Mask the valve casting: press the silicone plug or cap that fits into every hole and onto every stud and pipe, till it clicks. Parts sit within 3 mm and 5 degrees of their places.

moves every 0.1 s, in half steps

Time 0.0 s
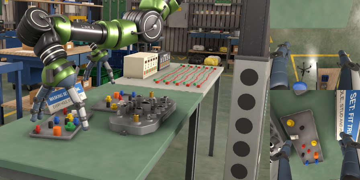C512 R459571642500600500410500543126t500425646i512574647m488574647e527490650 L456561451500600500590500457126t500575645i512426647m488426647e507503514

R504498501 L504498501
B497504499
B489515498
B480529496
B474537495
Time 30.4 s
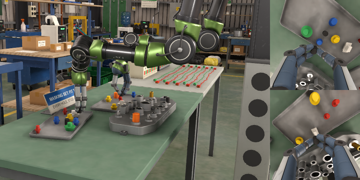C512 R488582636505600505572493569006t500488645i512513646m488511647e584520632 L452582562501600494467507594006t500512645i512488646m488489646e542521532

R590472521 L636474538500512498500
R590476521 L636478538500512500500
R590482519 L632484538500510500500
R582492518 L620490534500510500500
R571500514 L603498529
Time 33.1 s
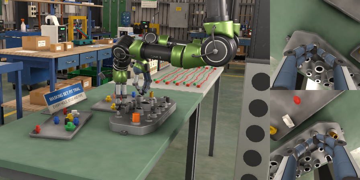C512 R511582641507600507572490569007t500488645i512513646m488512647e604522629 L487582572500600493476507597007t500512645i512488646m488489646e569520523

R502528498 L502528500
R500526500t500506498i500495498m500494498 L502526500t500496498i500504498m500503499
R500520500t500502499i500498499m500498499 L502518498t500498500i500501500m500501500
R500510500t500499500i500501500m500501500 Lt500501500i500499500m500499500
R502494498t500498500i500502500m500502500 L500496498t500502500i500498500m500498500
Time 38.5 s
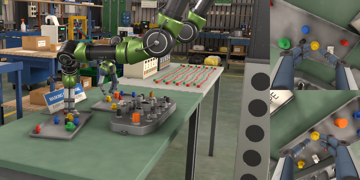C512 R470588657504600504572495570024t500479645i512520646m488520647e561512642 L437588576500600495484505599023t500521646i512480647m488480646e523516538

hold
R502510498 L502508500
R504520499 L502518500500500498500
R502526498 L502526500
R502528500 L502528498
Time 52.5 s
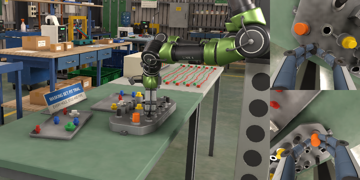C512 R522583651504600500578496563017t500483645i512517646m488517646e611521625 L517585563500600493493507600008t500512645i512488646m488487647e592511509

Rt500499500i500501500m500501500 L502510500t500501500i500499500m500499500
R500494500502500498500t500498500i500502500m500502500 L502494500t500502500i500498500m500498500
R502478500t500497500i500503500m500503500 L502478498498500500500t500503500i500496500m500497500
R509466505507500497500t500497500i500503500m500503500 L501468490t500503500m500496500
R521462511507500497500m500503500 L503466480i500497500
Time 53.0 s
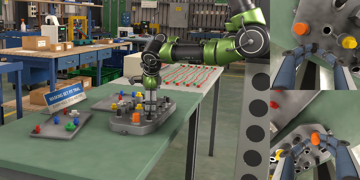C512 R523582652505600502578495563024t500479645i512520646m488520647e611521625 L517584563500600493493507599014t500515646i512484647m488484647e592511509

R530470519507500497500t500498500i500502500 L502472470498500500500t500503500i500499500m500499500
R533482523507500497500t500498500i500502500 L505484466
R526496518m500501500 L504496474498500500500
R515508510 L502508484
R507518505 L501518492
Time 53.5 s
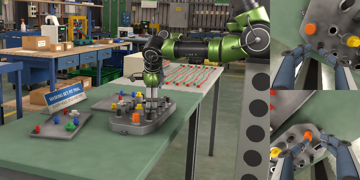C512 R527579655507600505577491563028t500477645i512522646m488522647e613521623 L517581558501600492493508599018t500518646i512483647m488482647e596510512

R504526503 L501526496
R502528500 L501528496
R504530501 L501530496
R504530503t500498501 L501528494
Rt500497502 L501528494
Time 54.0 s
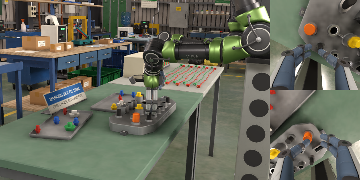C512 R527581655505600505577493563027t500478643i512522646m488522647e613521623 L517583558500600493493506600017t500516644i512483647m488482647e596510512

Rt500497503 Lt500503502
Rt500496504 Lt500504503
hold
Rt500495504 Lt500505504
R504524503t500492504i500503500m500503500 L499522494t500508504i500497500m500498500
R494506497503502496500t500491504 L499506496496500499500t500509504
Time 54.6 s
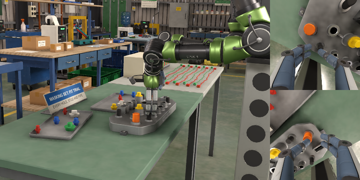C512 R527581655504600504577494563028t500478644i512524647m488524647e613521623 L517583558500600494493506600018t500517644i512482647m488482647e596510513

R483486491500500498500t500490504i500502500m500502500 L494488499498500500500t500510505m500498500
R470482483500494500500t500489504 L482478499500500500500t500510504
R457480477500484500500t500488503 L466472499t500510504
R453484477500472500500t500496500 L446472496t500504501
R455490477500460500500t500504498 L434476492t500497498
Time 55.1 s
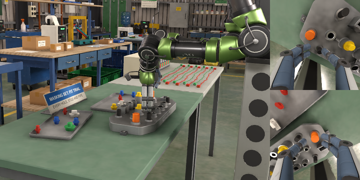C512 R521578652504600504572494569040t500468648i512525647m488525647e611522625 L512579558500600494493506600029t500527648i512480647m488480647e595511515

R457496477500454500500 L425482489500498500500t500495497
R457502477500450500500t500505498 L419488490
R457502479498448500500 L415494489500496500500t500498499
R459504480498446500500 L413498489
R460504480498446500500 L413500487500496500500
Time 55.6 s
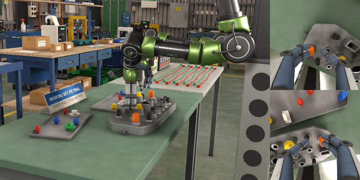C512 R513578648503600505545494589034t500474646i512525647m488525647e601522630 L496577556500600495491505599024t500522646i512480647m488480647e583517523

R462506480498446502500 L413502487
R464506481498448502500 L413504487500496500500
R464506483498448502500 L413506487
R464506481498448500500 L415506489500496500500
R464508483500446500500 L415508489
